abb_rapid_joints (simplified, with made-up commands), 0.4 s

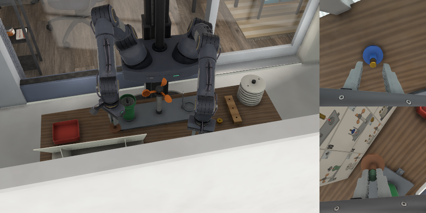R joints -3 35 -12 75 -14 69 -133, 548 -300 132, 0 0 -100, -76 -65 0, 12. L joints -19 69 -11 36 -9 81 -7, 658 62 80, 0 0 -100, -39 -92 0, 36. Torso joints 483. Base. Camera 1418 -252 1262, -63 11 -77, 16 99 1
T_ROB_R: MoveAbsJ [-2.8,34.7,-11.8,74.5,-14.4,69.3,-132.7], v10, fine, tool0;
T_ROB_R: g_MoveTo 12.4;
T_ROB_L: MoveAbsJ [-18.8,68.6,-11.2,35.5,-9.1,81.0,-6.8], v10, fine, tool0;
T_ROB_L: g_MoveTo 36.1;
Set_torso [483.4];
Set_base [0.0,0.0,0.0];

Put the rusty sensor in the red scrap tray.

T_ROB_R: MoveAbsJ [9.0,33.0,-12.6,72.2,-13.0,68.9,-142.2], v300, fine, tool0;
T_ROB_R: g_MoveTo 7.5;
T_ROB_L: MoveAbsJ [-18.8,68.7,-11.3,35.3,-9.1,81.2,-6.9], v10, fine, tool0;
Set_base [0.0,-0.1,0.0];
